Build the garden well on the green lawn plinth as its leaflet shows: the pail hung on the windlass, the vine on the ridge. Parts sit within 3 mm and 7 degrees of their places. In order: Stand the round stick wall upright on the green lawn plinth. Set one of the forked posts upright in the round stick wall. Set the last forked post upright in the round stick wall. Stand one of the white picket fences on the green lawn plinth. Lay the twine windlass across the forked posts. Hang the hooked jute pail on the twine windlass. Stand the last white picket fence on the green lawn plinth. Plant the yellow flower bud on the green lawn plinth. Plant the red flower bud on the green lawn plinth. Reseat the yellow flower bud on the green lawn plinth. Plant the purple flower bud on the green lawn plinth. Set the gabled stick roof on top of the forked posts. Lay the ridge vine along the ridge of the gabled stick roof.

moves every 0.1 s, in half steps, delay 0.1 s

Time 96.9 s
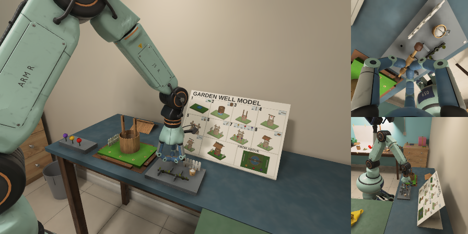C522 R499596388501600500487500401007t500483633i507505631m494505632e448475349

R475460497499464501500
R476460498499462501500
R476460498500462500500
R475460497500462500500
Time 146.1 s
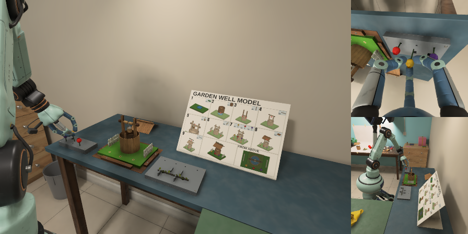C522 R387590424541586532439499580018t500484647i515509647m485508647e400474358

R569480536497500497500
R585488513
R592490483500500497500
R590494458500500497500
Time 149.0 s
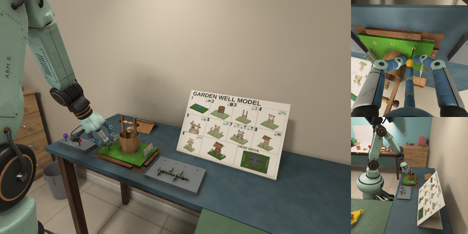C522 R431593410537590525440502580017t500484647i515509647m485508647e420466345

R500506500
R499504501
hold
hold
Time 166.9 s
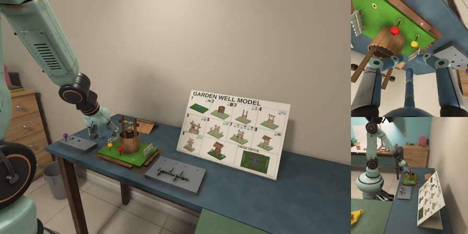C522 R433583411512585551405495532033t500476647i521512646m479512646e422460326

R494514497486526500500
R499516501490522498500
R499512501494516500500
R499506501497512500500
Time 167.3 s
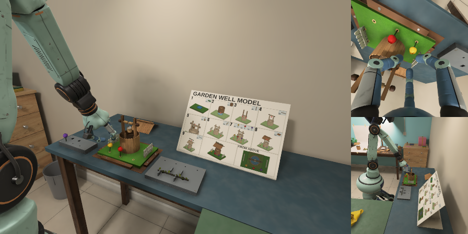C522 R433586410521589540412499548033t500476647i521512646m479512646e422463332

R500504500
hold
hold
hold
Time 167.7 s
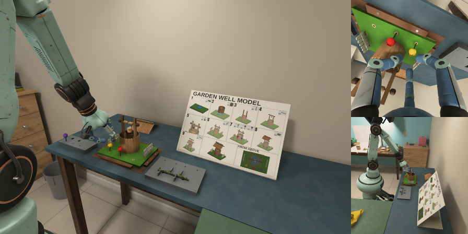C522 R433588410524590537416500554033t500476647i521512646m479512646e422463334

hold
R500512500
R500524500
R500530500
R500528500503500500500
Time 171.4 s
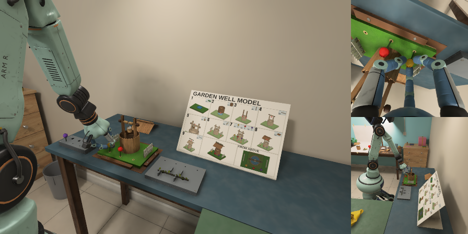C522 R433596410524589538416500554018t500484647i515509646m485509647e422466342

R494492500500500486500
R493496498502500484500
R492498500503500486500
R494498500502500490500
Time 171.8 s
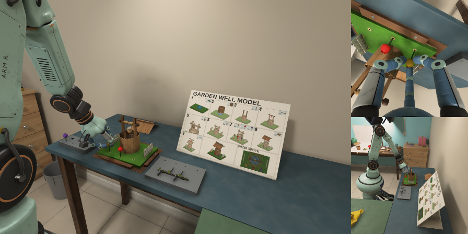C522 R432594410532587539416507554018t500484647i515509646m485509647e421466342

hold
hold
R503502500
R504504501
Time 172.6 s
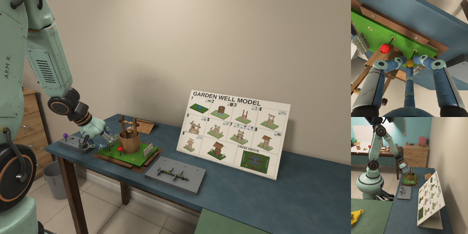C522 R432595410534585539417509554018t500484647i515509646m485509647e420466344

hold
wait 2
Rt500499500i501501500m499501500
hold
Rt500499500
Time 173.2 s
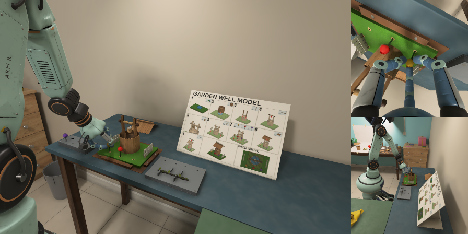C522 R432596410534585539416509554018t500484647i515509646m485509647e420466345

Rt500499500i501500500m499500500
Rt500499500i501500500m499500500
Rt500499500
Rt500499500
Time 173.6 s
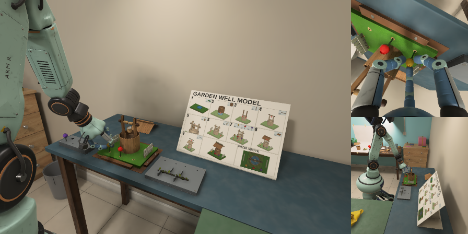C522 R432596410534585539416509554021t500483647i516510646m484509647e420466345

Rt500499500i501501500m499501500
Rt500499500
Rt500499500
Ri501500500m499501500
Rt500499500i501500500
hold
R500500503t500499500m499500500
R499500504t500499500i501501500
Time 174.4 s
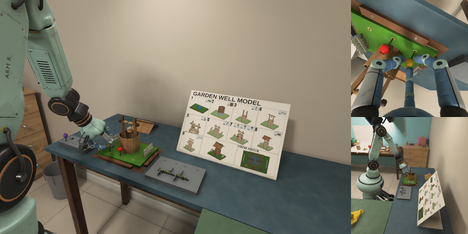C522 R432596410534585539416509554025t500480647i518510646m482511647e420466345

Rm499500500
R497500503t500499500
Ri501501500m499501500
Rt500499500i501501500
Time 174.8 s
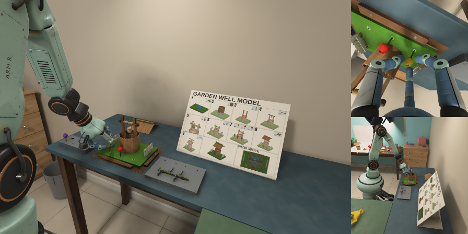C522 R432596411534585539417509554027t500479647i519511646m481511647e420467345

Ri502501500
Rt500499500m499500500
Rm499500500
Rt500499500
Rm499501500
Rt500499500
Rt500499500
Rt500499500m499501500
R499500501t500499500
R497500503t500499500
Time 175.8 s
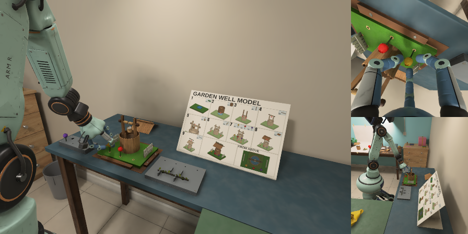C522 R431596411534585539417509554032t500477647i521512646m479512647e420467345

R497500503t500499500
hold
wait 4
R499500501
R497500503
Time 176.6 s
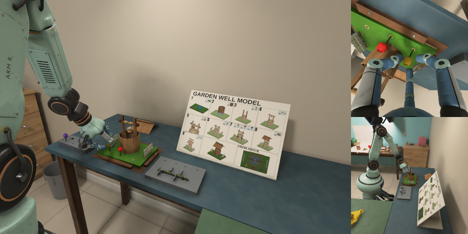C522 R431596412534585539417509554033t500475647i521512646m478513647e420467346

R497500503
hold
R499500501
hold
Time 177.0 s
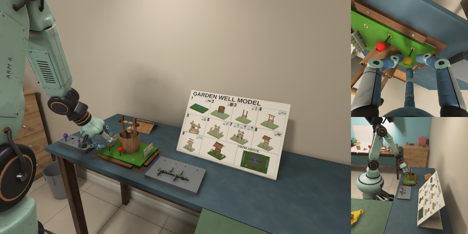C522 R431596412534585539417509554033t500475647i521512646m478513647e420467346

hold
hold
hold
R503488497m501499499
R506472497
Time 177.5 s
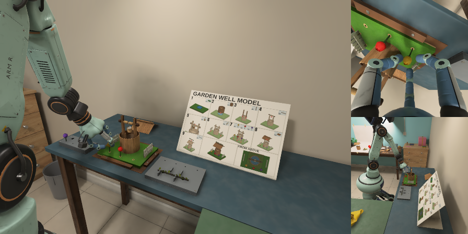C522 R430596412534585539416509554033t500475647i521512646m478513647e420467346

R494462500499498501500
R477462505499492501500
R447474515497480503500
R420490524499472504500
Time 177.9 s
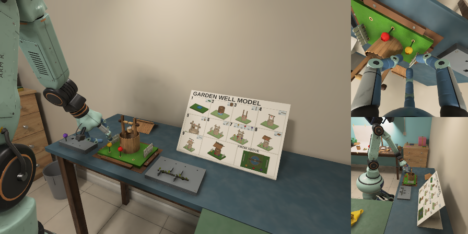C522 R427588413532586540414509550032t500475647i521512646m479512647e420464339

R406498527497466506500
R399500528496464507500
R399500528498464507500
R399500528498462507500
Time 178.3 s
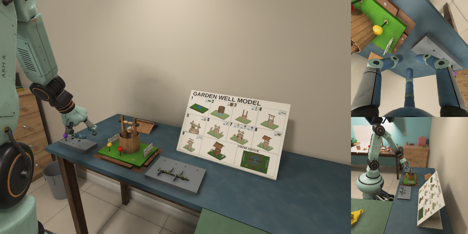C522 R406587419518588544404506527032t500475647i521512646m479512646e418465340

R402498528496462507500
R408500528496466507500
R419500526498470507500
R435500519500476506500
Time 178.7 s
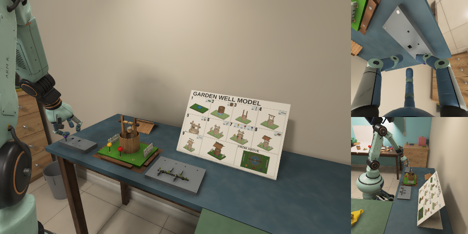C522 R384587425503590545400503501032t500475647i521512646m479512646e414467346

R452498513499482504500
R467500509499488504500
R486500505500494503500
hold
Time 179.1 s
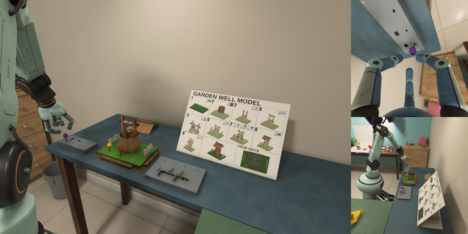C522 R375587427495590544401500489032t500475647i521512646m479512646e411468349

R500500500
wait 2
R500516500
R501532501500498500500
R501536501
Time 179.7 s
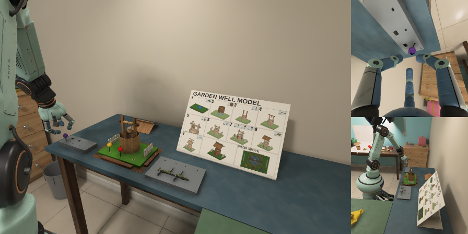C522 R374588427495590544401500488032t500475647i521512646m479512646e410469350

R501532499
R501526499
R500522500
hold
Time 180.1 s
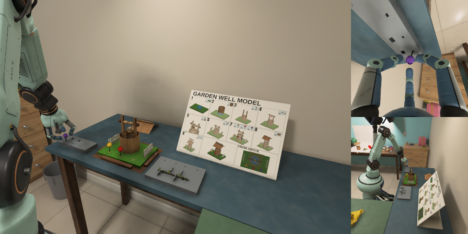C522 R375595427494590544401500487032t500475647i521512646m479512646e408471355

hold
hold
R500500500
Rt500506500i496497500m504498500
hold
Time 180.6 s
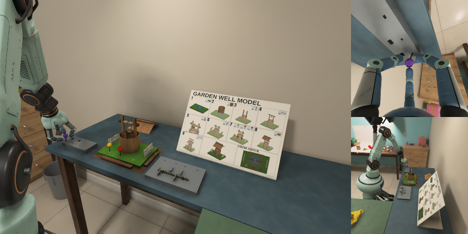C522 R375597427494590544401500487032t500475647i521512646m479512646e408472356

Rt500506500i496498500m504498500
Rt500505500i496498500m504497500
Rt500502499i499499499m501499499
Rt500503499i497498499m503498499
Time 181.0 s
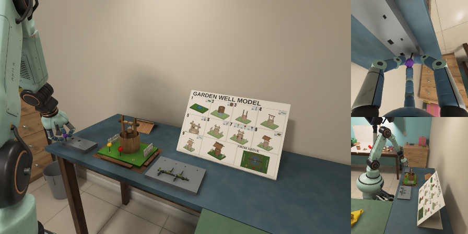C522 R375597428494590544401500487021t500483647i517510647m484509647e408472356

Rt500503499i497498499m503498499
hold
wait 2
Rt500500501i499500500m501500500
hold
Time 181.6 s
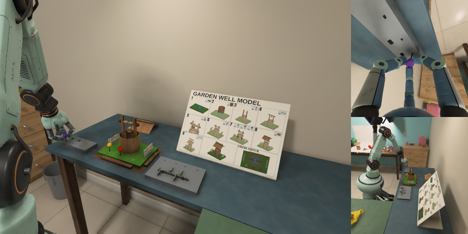C522 R375597428494590544401500487017t500485646i515509646m485508646e408472356

hold
Rt500501499m501499500
Rt500500499
hold
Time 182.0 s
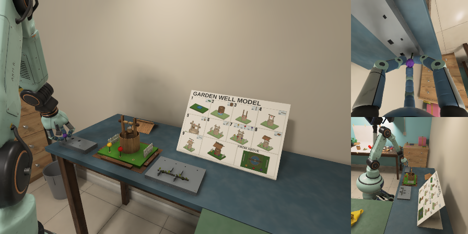C522 R375597428494590544401500487018t500484647i516509647m485509647e408472356

hold
hold
Rt500502500
hold
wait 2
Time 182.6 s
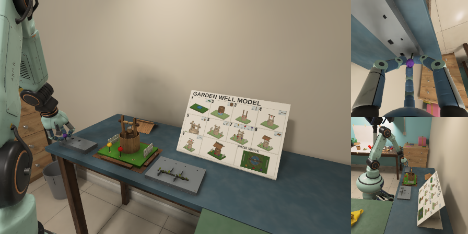C522 R375597428494590544401500487018t500484647i515509647m485508647e408472356

R500482500t500501499
R500462500t500500499
R501452501
R506450500
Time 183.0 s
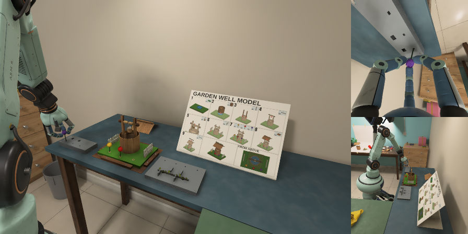C522 R375591428494590544401500487018t500484647i515509647m485508647e409470353

R518444493503500500500t500501500
R537440486507500502500
R565454476510500502500
R587476469511500500500
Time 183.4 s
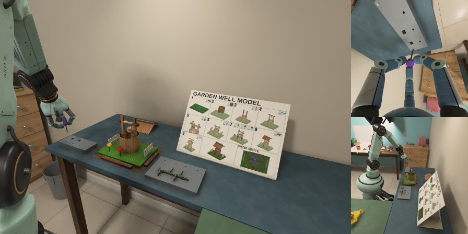C522 R381579426493588547401499487018t500484647i515509647m485508647e415466343

R595490466511500500500
R595494466513502499500t500501500
R592496466511502497500
R588498467507502496500
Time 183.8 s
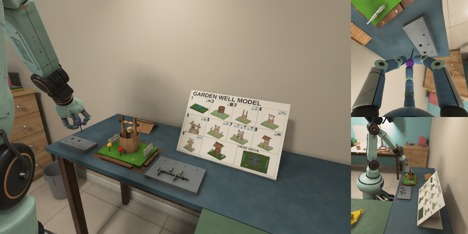C522 R402576418493583555401501487018t500484647i515509647m485508647e422462328

R582500470504502496500
R577500473503502494500
R581500472500504494500
R588500470494504494500e483498480
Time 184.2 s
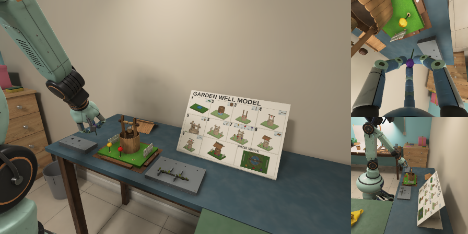C522 R420576412496581559401504488018t500484647i515509647m485508647e422461318

R595498469492502494500
R611498459487502493500
R610500458486500497500
R600512468486500500500
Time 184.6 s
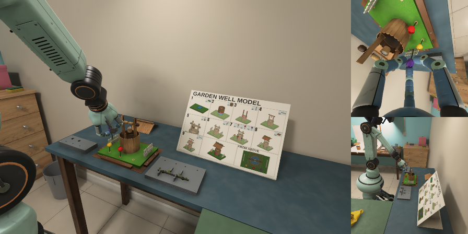C522 R441576404499584554401506489018t500484647i515509647m485508647e418460316

R587528474486500500500
R572544477489498500500
R548552484493498501500
R526552492
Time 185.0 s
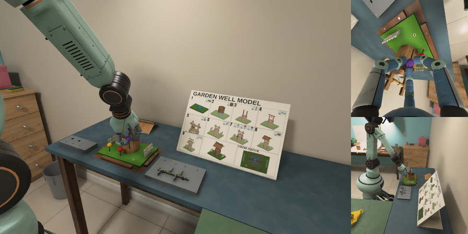C522 R459583398497589546401503487018t500484647i515509647m485508647e421461326

R510542496
R501526499499500499500
R500512500
hold
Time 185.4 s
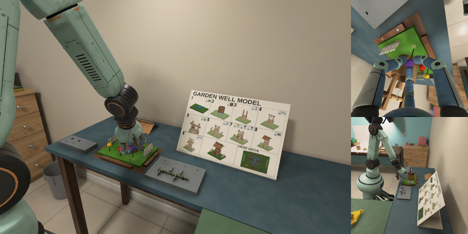C522 R461591397497589545401503487018t500484647i515509647m485508647e427464334

hold
hold
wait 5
R500500500499500501500
R501502501
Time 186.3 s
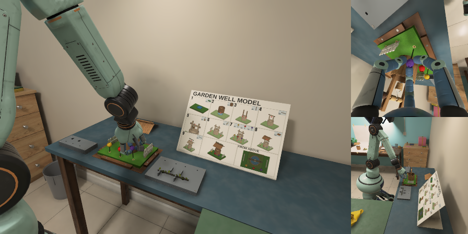C522 R461591398497589545401503487018t500484647i515509647m485508647e428464334

R501504501500500503500
R501506501
R500506500
R500508500
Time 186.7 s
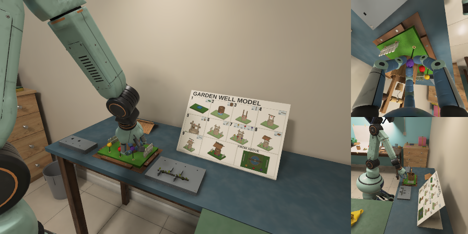C522 R461592398496589544401502487018t500484647i515509647m485508647e429464335

R500508500
R500506500
R500506500
R500506500
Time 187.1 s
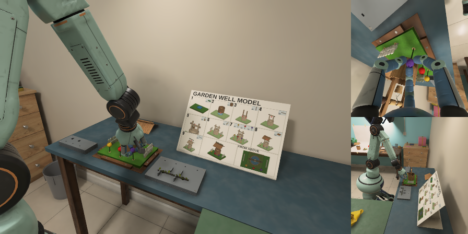C522 R461593398496589544401502487018t500484647i515509647m485508647e430465336

hold
hold
hold
R499504501
R500506503
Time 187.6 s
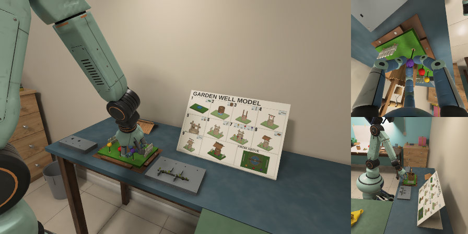C522 R461594398496589544401502487018t500484647i515509647m485508647e430465337

R501506501
R501506501
R500506500
R500504500
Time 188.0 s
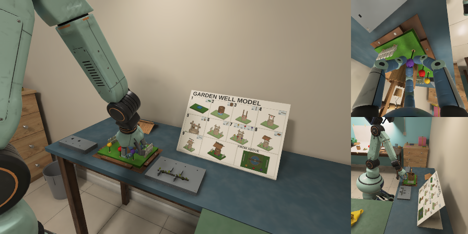C522 R461595398496589544401502487018t500484647i515509647m485508647e431466338

hold
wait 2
Rt500499500i501501500m499501500
hold
Rt500499500
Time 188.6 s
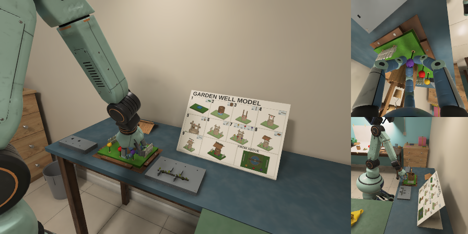C522 R461596398496589544401502487018t500484647i515509647m485508647e432466339

R500502500t500499500i501500500m499500500
Ri501500500m499501500
R500500500t500499500
Ri501500500
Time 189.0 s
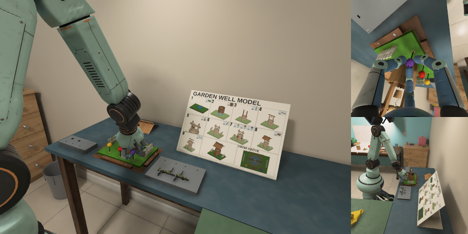C522 R461596398496589545401502487021t500483647i517510647m484509647e432466339

Rt500499500m499501500
hold
Rt500499500i501501500
Rm499500500
Rt500499500
R500496500t500494500i503502500m496502500
R500478500
R500456503
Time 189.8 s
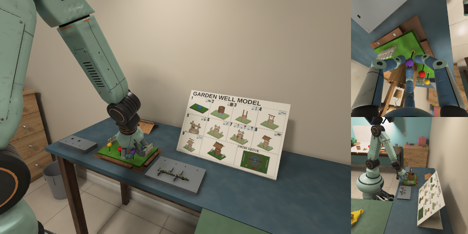C522 R461596398496589544401502487026t500480647i519511647m482511647e431466339

R497440508499498501500
R493428515499496504500
R491414522500492506500
R488404528500490506500
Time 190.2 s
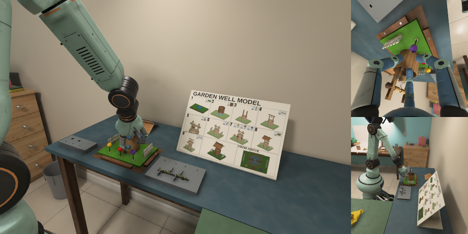C522 R460583400494590544401501486033t500475647i521512647m479512647e424462330

R487400532498488507500
R487404538500488508500
R489412555500486508500
R490426571500484511500
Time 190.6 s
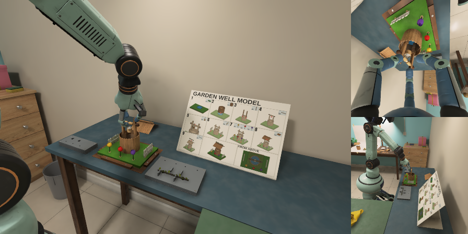C522 R457561407487589543403496478033t500475647i521512647m479512647e418461323

R494450589501482513500
R496474602501482513500
R498498607501480513500
R501518608501480513500
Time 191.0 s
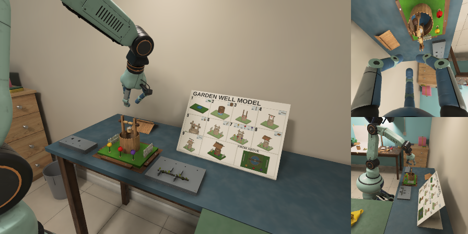C522 R455549425474588540407488466033t500475647i521512647m479512647e426463333

R503536603501482513500
R504548599503484511500
R507558596503484511500
R507564591503484511500
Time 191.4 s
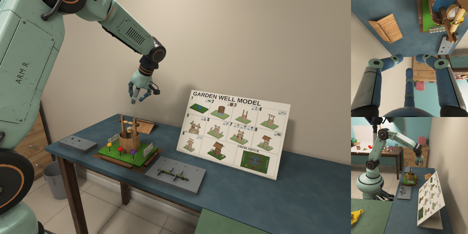C522 R455555447461586534414480453033t500475647i521512647m479512647e438474355

R509570586503486511500
R509574584503486511500
R509572578503486509500
R509570575503488509500
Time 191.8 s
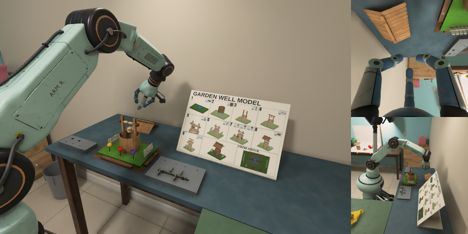C522 R457570467451582528423473443033t500475647i521512647m479512647e448494375

R507562565503490509500
R506552552503490506500
R505538540503494506500
R504526527501498504500
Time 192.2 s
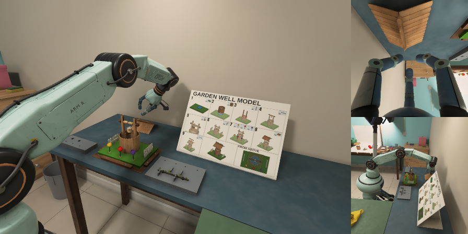C522 R458583481444579524430470435033t500475647i521512647m479512647e454519389

R501514513501498501500
hold
hold
R501500501
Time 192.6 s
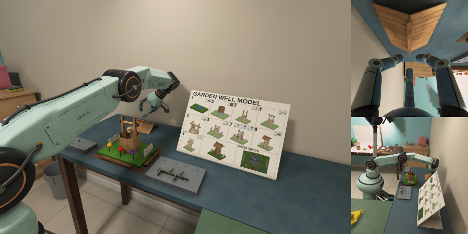C522 R458586484442578523432469434033t500475647i521512647m479512647e456529392

hold
hold
hold
R501518499
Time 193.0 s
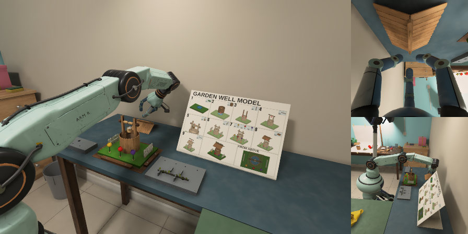C522 R458586484442578523432469434033t500475647i521512647m479512647e456529392

R501536499501500501500
R501542499
R501538499
R501530501
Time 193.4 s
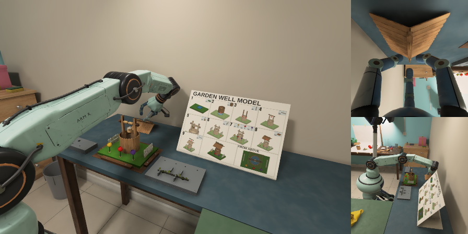C522 R458593484442578524432469434033t500475647i521512647m479512647e456531393

R500524500
R500514500
hold
hold
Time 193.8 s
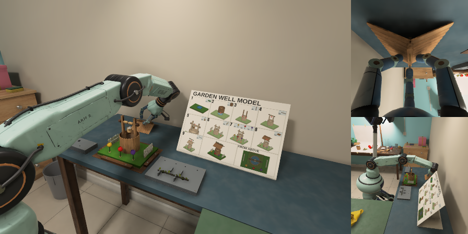C522 R459598484442578524432469434033t500475647i521512647m479512647e457533393

hold
Rt500506501i496497500
Ri496497500
Rt500507501i496497501
Rt500509498i496498500
Ri495497500
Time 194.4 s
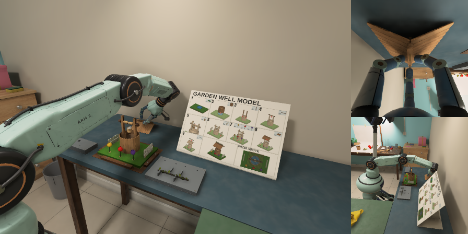C522 R459598484442578524432469434026t500481648i517510647m479512647e457533393

Ri495497499
Rt500501500
Ri497498499
Rt500501500i496498498
